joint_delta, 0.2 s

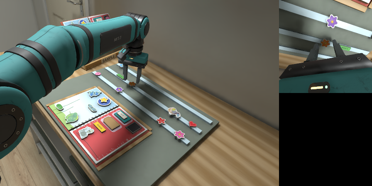R joints -18 25 71 0 84 -6, 868 263 60, 0 0 -100, -41 91 0, 46. Camera 345 -199 492, 64 50 -59, 66 -74 9

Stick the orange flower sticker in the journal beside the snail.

R501507494500497489500
